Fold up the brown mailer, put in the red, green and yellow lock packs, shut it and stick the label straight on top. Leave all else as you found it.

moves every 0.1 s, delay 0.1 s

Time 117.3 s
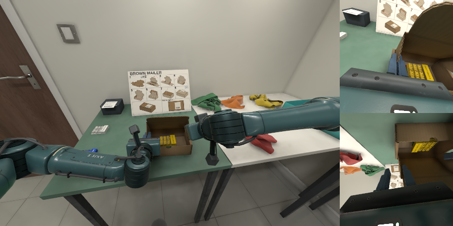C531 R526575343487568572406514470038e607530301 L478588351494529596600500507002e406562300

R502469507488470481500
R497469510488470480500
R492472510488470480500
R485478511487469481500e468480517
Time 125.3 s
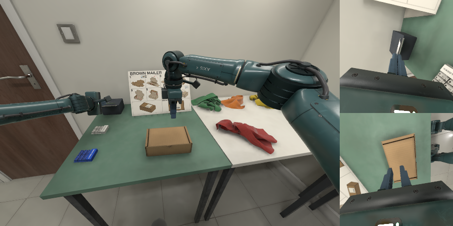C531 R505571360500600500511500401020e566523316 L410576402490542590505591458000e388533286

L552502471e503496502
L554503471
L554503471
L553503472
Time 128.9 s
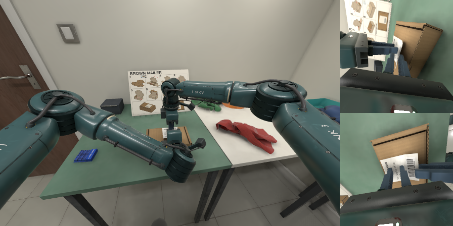C531 R503594359500600499509499400020e565532319 L504588347492542590504591458012e440536311

L498494473e506494499
R500498499 L486486478496500500528e488487497
R501491495 L467476488488500499500
R501487486 L450471501481499498540
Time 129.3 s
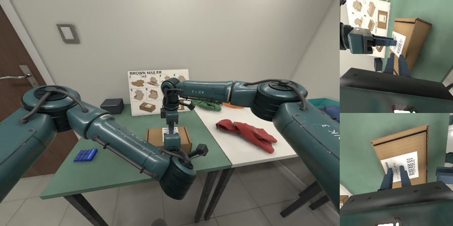C532 R503593359500600500508500400020e565532319 L500583336492546588504589454017e439533310

R502491472 L444470510477499498538
R503502471 L445472515476500498500
R502514483 L447476519476500498500
R500516494 L460484516482500498500
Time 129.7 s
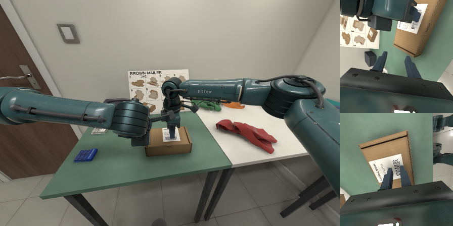C531 R504592349500600500508500400020e571529318 L476571341494573568506569427053e408526300

R500510499 L481493508491500498500
R501495499500500500540
R503480500
R511464503
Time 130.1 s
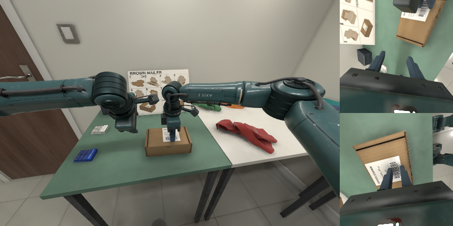C532 R504593348500600500508500400026e572531317 L469568344495581558508558419060e398526293

R524455507
R535454512
R539459515
R531471512
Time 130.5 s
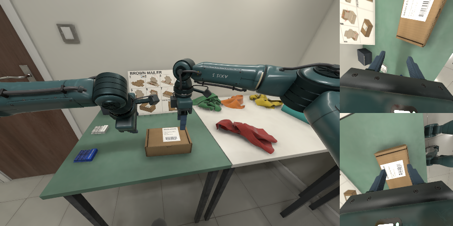C531 R515574352500600500508500400059e578524314 L469568344495581559508559419060e398526293

R515487506
R503497502
hold
hold
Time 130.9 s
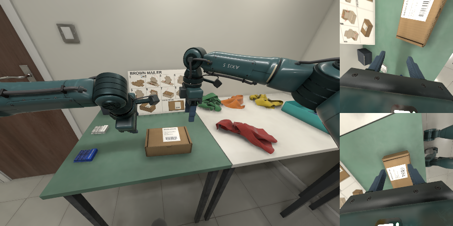C532 R521569355500600500508500400059e583521312 L469568344495581559508559419060e398526293

hold
hold
hold
hold
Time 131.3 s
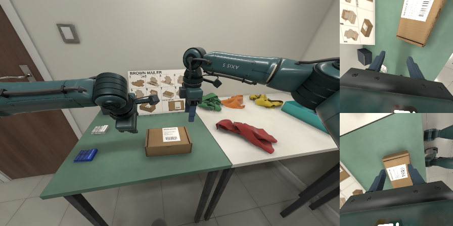C532 R521569355500600500508500400059e583521312 L469568344495581559508559419060e398526293

hold
hold
hold
hold
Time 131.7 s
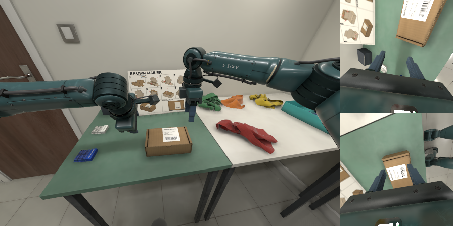C532 R521569355500600500508500400059e583521312 L469568344495581559508559419060e398526293

done
